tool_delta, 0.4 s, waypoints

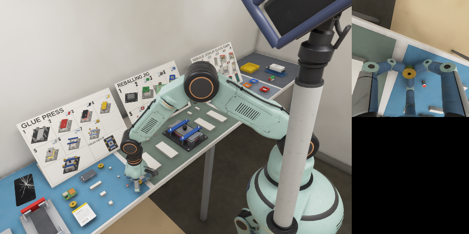R -171 838 645, 1 100 0, -82 1 -57, 21, tips 0 -20 132, 15 9 132, -16 9 132. Base. Camera 839, -1 59 80, 100 1 0

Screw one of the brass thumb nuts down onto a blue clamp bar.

R500499467500500500485t500504498i494497496m505497497 B500500500
